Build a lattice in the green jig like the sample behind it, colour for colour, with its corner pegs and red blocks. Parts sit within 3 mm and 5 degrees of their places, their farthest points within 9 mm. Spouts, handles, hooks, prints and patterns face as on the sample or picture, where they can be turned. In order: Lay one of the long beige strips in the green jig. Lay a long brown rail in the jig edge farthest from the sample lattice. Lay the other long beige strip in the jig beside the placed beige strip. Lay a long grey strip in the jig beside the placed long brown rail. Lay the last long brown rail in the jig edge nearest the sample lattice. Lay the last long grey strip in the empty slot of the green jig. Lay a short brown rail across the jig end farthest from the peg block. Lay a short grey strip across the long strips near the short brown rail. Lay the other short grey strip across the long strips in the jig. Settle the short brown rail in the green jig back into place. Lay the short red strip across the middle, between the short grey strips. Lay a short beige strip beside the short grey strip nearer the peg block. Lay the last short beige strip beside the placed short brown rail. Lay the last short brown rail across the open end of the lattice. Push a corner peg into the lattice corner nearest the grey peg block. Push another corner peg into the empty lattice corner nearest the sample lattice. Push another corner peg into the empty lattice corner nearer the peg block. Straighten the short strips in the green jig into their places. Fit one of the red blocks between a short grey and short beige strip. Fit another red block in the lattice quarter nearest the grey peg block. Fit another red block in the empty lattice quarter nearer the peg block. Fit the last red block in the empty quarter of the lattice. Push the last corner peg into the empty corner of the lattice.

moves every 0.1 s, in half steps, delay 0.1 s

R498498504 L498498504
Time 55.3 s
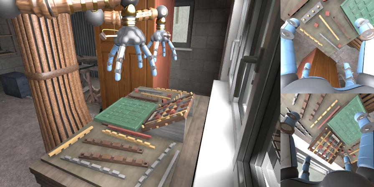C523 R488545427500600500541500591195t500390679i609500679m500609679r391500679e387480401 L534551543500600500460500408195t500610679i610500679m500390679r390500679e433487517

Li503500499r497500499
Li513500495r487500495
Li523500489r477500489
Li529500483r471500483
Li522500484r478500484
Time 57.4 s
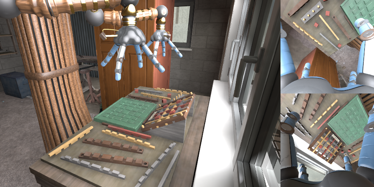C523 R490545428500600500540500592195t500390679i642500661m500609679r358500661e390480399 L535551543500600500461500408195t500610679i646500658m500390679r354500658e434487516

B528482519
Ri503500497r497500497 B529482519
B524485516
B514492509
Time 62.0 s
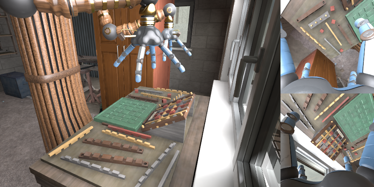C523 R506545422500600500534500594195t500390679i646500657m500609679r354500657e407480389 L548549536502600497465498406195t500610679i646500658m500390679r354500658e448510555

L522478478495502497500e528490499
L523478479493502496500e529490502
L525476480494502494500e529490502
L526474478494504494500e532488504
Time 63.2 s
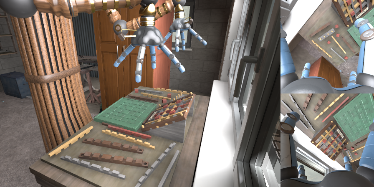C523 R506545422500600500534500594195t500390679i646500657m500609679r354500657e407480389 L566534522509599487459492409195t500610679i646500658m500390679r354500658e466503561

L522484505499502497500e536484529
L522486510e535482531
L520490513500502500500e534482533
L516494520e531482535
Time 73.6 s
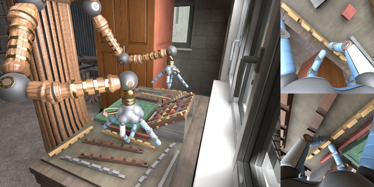C523 R486623412500600500546500589016t500482679i646500657m500518678r355500658e384551390 L560616573500600500461500408016t500518679i644500660m500482678r354500657e463566607

hold
Rt500505500m500496501
hold
Rt500506500m500495500
Rt500506499m500494499
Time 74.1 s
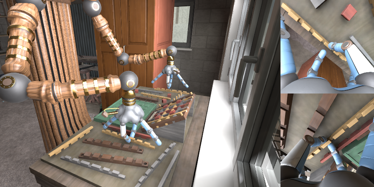C523 R486624412500600500546500589011t500485679i646500657m500516680r355500658e384551390 L560616573500600500461500408016t500518679i644500660m500482678r354500657e463566607

Rt500509494i497500503m500486491r502500502
Rt500518488i493500506m500472481r507500506
Rt500524482i493500506m500463471r508500506
Ri492500506m500465473r508500506
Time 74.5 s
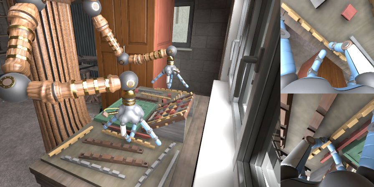C523 R486624412500600500546500589006t500488679i643500660m500513679r357500660e384551390 L560616573500600500461500408016t500518679i644500660m500482678r354500657e463566607

R497490501t500524483i492500506m500464473r508500506
R497474501i492500506r508500505
R498460504498506499500i492500505r508500505
R499452511500516500500i492500505r508500505
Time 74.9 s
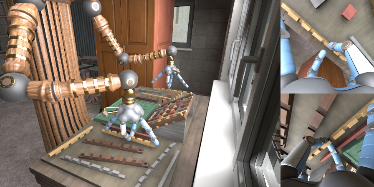C523 R486620412500600500546500589005t500489678i632500668m500513679r369500669e384551390 L560616573500600500461500408016t500518679i644500660m500482678r354500657e463566607

R497454521500524500500t500523484i492500505r508500505
R496460532500532500500i492500505r508500505
R496468544500536500500r508500505
R495478550499536502500e521508512
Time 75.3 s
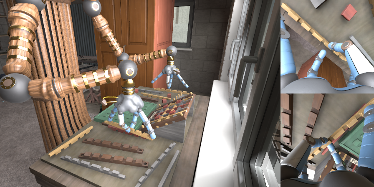C523 R486612417501600500561500580005t500489678i629500671m500513679r372500671e385553392 L560616573500600500461500408016t500518679i644500660m500482678r354500657e463566607

R495486554499536502500e524488490
R496492553500536500500e524480481
R496496553502538501500e525482484
R495498554502538501500e523494496
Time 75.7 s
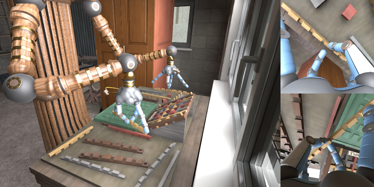C523 R486608428500600499580500559005t500489678i628500671m500513679r372500671e389552392 L560616573500600500461500408016t500518679i644500660m500482678r354500657e463566607

R494500556500536500500e521496503
R495500554501536498500e521500507
R493498553503536499500e523498504
R492498555502536501500e526502507
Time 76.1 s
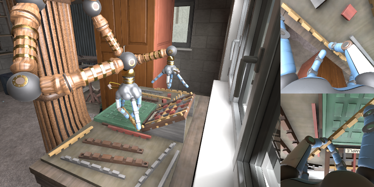C523 R485608440500600499594500534005t500489678i628500671m500513679r372500671e393551392 L560616573500600500461500408016t500518679i644500660m500482678r354500657e463566607

R496498553500536500500e528498507
R496500553500536500500e528500511
R495500554502536501500e530498508
R494500556503536499500e528502511
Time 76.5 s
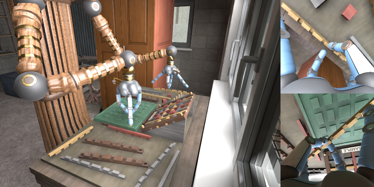C523 R484608453499600500600501503005t500489678i628500671m500513679r372500671e400551394 L560616573500600500461500408016t500518679i644500660m500482678r354500657e463566607

R495500554501536498500e531498510
R494502552500536500500e525508521
R494508552500536500500e519516529
R494514552501536498500e520512525
